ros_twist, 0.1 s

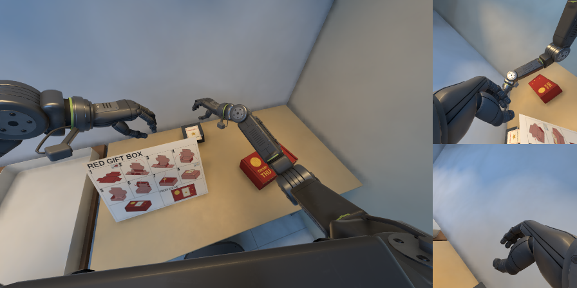R 640 23 1082, 28 63 -73, 61 47 64, 30, tips 13 18 104, 18 61 106, 3 61 106, -10 62 102, -23 63 92. L 400 141 1235, 17 -30 -94, -47 81 -34, 13, tips 12 -27 104, 17 -52 105, 4 -52 105, -10 -53 102, -23 -55 92. Base. Head -6 52. Camera 128 -2 1514, 61 -7 -79, -11 -99 0

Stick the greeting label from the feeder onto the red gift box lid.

right_twist: {linear: {x: 0.000, y: 0.000, z: 0.000}, angular: {x: 0.00, y: 0.00, z: 0.00}}
right_gripper: {position: 0.031}
right_thumb: {thumb_x: 0.000, thumb_y: 0.000, thumb_z: 0.000}
right_index: {index_x: 0.000, index_y: 0.000, index_z: 0.000}
right_middle: {middle_x: 0.000, middle_y: 0.000, middle_z: 0.000}
right_ring: {ring_x: 0.000, ring_y: 0.000, ring_z: 0.000}
right_little: {little_x: 0.000, little_y: 0.000, little_z: 0.000}
left_twist: {linear: {x: 0.000, y: 0.000, z: 0.000}, angular: {x: 0.00, y: 0.00, z: 0.00}}
left_gripper: {position: 0.013}
left_thumb: {thumb_x: 0.000, thumb_y: 0.000, thumb_z: 0.000}
left_index: {index_x: 0.000, index_y: 0.000, index_z: 0.000}
left_middle: {middle_x: 0.000, middle_y: 0.000, middle_z: 0.000}
left_ring: {ring_x: 0.000, ring_y: 0.000, ring_z: 0.000}
left_little: {little_x: 0.000, little_y: 0.000, little_z: 0.000}
cmd_vel: {linear: {x: -0.002, y: 0.041}, angular: {z: -0.02}}
head: {pan: 0.00, tilt: 0.00}
